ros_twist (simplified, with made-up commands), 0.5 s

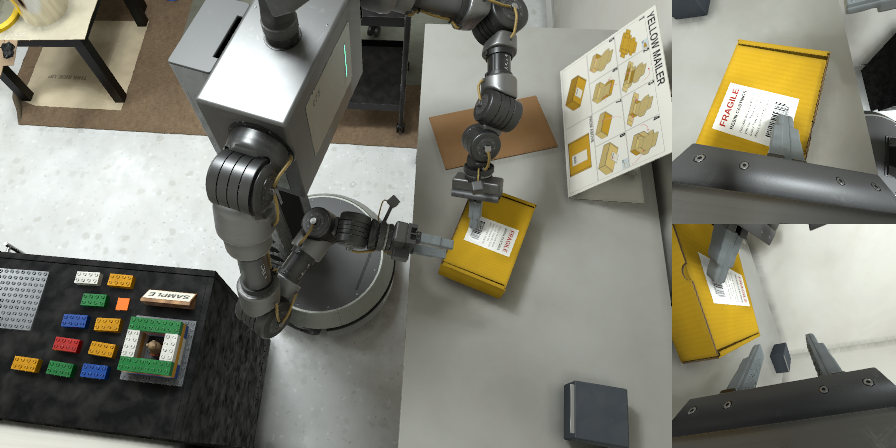R 434 -133 977, 98 17 -13, 14 -1 99, 60. L 484 -5 889, 22 -57 -79, -97 -1 -26, 0. Base. Camera 441 -594 2101, -21 36 -91, 93 36 -7

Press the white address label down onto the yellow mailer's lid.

right_twist: {linear: {x: 0.000, y: 0.000, z: 0.000}, angular: {x: 0.00, y: 0.00, z: 0.00}}
right_gripper: {position: 0.060}
left_twist: {linear: {x: -0.001, y: -0.001, z: 0.035}, angular: {x: 0.00, y: 0.00, z: 0.00}}
left_gripper: {position: 0.000}
cmd_vel: {linear: {x: 0.000, y: 0.000}, angular: {z: 0.000}}
